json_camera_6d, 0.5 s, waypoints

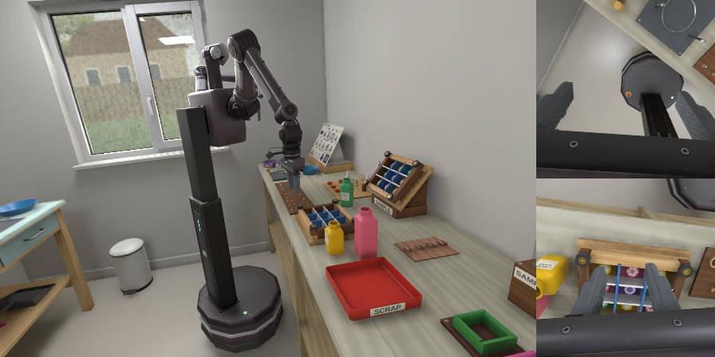R 100 36 1032, 9 95 30, -34 -25 91, 41. L -98 -407 1839, 10 95 30, 62 17 -76, 110. Base. Camera 552, -10 -95 -30
{"right": {"position": [0.100, 0.036, 1.032], "rotation": [-0.936, 0.185, -0.298, -0.338, -0.250, 0.907], "gripper": 0.041}, "left": {"position": [-0.098, -0.407, 1.839], "rotation": [0.777, -0.258, 0.573, 0.621, 0.173, -0.764], "gripper": 0.110}, "base": [0.000, 0.000, 0.000]}

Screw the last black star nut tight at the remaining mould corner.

{"done": true}
